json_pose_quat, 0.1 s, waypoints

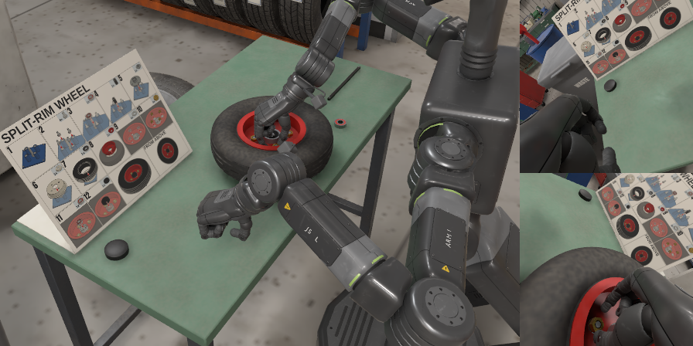R 434 32 82, 0 0 -100, 82 58 0, 14, tips 10 24 125, 16 62 125, 6 44 74, -10 40 66, -21 39 60. L 372 421 169, 1 0 -100, -100 0 -1, 9, tips 18 -30 106, 18 -65 108, 6 -43 74, -10 -40 66, -21 -39 59. Base. Camera 42 1039 940, 29 -69 -66, -92 -39 0
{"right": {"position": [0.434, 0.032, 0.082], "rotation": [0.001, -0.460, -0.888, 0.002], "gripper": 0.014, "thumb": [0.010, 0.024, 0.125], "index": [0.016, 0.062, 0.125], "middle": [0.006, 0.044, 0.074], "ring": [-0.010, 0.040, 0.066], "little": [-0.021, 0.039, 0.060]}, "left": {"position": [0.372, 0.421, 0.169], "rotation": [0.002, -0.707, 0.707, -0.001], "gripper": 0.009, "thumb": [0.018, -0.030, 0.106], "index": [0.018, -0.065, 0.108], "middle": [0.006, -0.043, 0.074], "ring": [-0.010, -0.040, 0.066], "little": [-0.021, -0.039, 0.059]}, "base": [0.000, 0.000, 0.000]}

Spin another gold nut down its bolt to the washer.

{"right": {"position": [0.412, 0.034, 0.082], "rotation": [0.004, -0.465, -0.886, -0.002], "gripper": 0.005, "thumb": [0.017, 0.034, 0.123], "index": [0.015, 0.063, 0.125], "middle": [0.007, 0.044, 0.074], "little": [-0.021, 0.039, 0.058]}, "left": {"rotation": [-0.001, -0.704, 0.710, 0.000], "gripper": 0.010, "index": [0.018, -0.064, 0.108], "little": [-0.022, -0.039, 0.059]}, "base": [0.000, 0.001, 0.001]}
